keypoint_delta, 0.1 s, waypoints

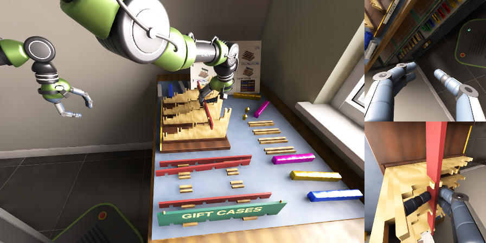R 107 398 616, -42 89 21, -91 -39 -14, 0, tips 0 3 138, 12 17 149, -12 18 149. L -395 388 542, 35 90 25, -56 42 -72, 36, tips 0 27 146, 12 -26 147, -12 -26 147. Base. Camera 523, 0 64 77, 100 -1 0

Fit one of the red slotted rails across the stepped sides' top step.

R499502499502501500502501500t500498500i500502500m500502500 L502500501495502496501499502t500500500i500500500m500500500 B500500500
